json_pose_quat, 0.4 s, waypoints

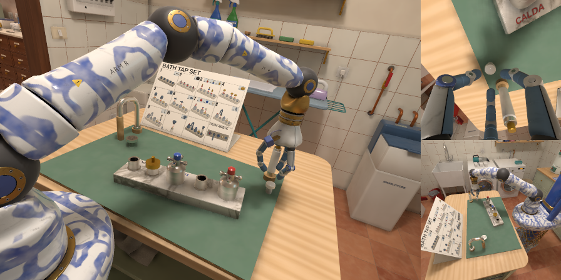R 563 -303 93, -1 0 -100, 75 67 0, 40, tips 0 -28 146, 24 14 147, -24 14 146. Base. Camera -48 -334 440, 84 33 -44, 42 -90 13
{"arm": {"position": [0.563, -0.303, 0.093], "rotation": [0.004, -0.409, -0.912, -0.001], "gripper": 0.040, "thumb": [0.000, -0.028, 0.146], "index": [0.024, 0.014, 0.147], "middle": [-0.024, 0.014, 0.146]}, "base": [0.000, 0.000, 0.000]}

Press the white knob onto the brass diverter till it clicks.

{"arm": {"position": [0.564, -0.304, 0.088], "rotation": [0.000, -0.413, -0.911, 0.001], "index": [0.024, 0.015, 0.147]}}
